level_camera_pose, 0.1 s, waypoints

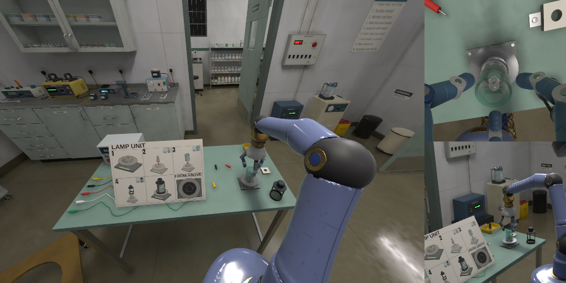R 200 528 495, 0 100 0, 81 0 -59, 57, tips 0 -37 146, 32 19 147, -32 18 146. Camera 1466, 0 59 81, 100 0 0
R550632374500600500581500441057t500500500i500500500m500500500

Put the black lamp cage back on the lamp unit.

R552628372500600500581500441052t500503500i497498499m503498500
